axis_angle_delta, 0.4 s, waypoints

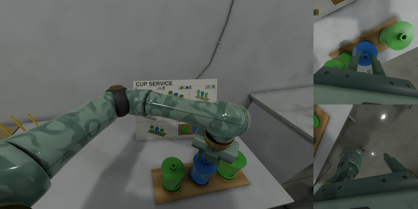R 324 -336 235, 0 -1 -100, -4 -100 1, 102. L 461 -9 139, 13 -1 -99, -7 -100 0, 34. Base. Head 27 37. Camera 183 39 540, 71 36 -60, 46 -89 0

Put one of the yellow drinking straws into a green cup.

right position: 0.0 0.0 0.0
left position: -0.3 2.5 3.5
base: 0.0 0.0 0.0
